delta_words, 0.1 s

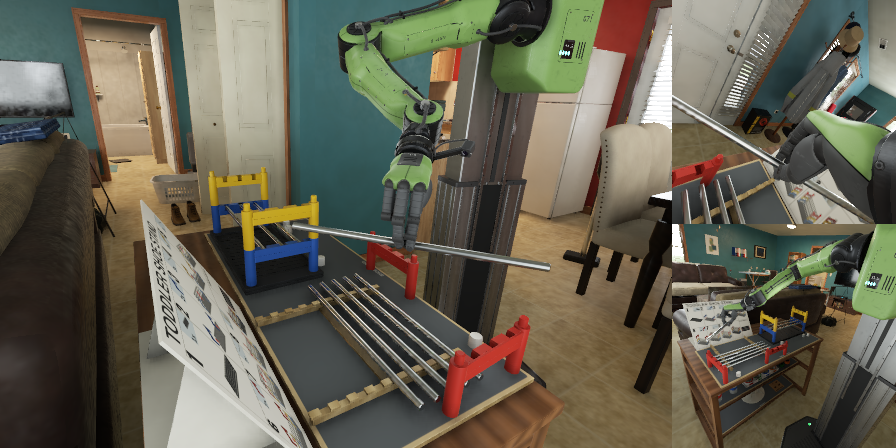R 113 198 484, -9 95 -29, -35 -30 -89, 7, tips 14 34 126, 20 56 127, 4 56 125, -10 40 66. Base. Camera 441, 1 34 94, 100 -3 0

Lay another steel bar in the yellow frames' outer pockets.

R near 1 close 7t500514496i500493497m500493497r500500499 B447500492
